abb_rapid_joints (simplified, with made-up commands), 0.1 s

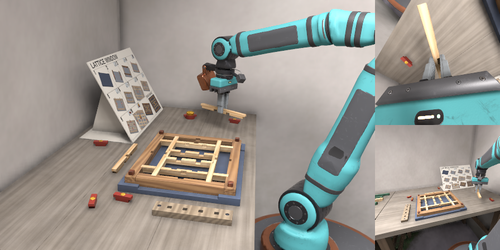R joints 37 -22 127 0 75 -1, 347 -221 887, 0 -1 -100, 60 80 -1, 13. Camera 398 1089 1264, 5 -95 -32, -100 -7 4
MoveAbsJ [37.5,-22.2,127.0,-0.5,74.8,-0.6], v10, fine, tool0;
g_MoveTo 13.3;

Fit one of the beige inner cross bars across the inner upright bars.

MoveAbsJ [26.7,-24.8,128.8,0.1,76.0,22.5], v500, fine, tool0;
g_MoveTo 0.2;
